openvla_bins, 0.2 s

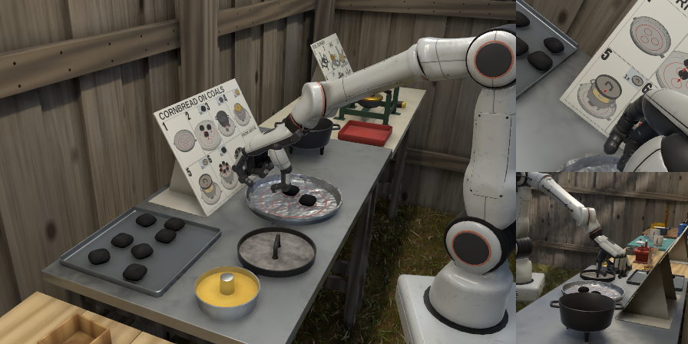R 12 47 1276, -1 91 42, -92 -18 35, 29, tips 23 31 156, 23 102 157, 9 61 105, -14 57 94, -31 56 85. Base. Camera 638, 2 -91 -42

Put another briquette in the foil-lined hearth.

103 141 103 128 126 127 54 128 128 128 128 128 128 128 128 128 128 128 128 128 128 128 128 128 128
